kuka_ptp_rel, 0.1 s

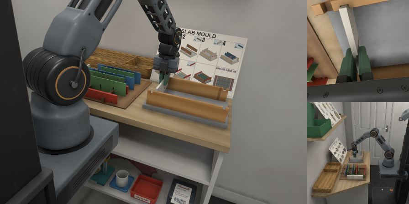R joints 18 32 99 0 49 -19, 512 -144 85, 0 0 -100, 2 -100 0, 8. Torso joints 505. Base. Camera -315 -343 415, 86 24 -46, 32 -94 11

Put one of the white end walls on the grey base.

PTP_REL {A1 0.00, A2 0.36, A3 0.07, A4 0.00, A5 -0.44, A6 0.01}
GRIP(0.5)
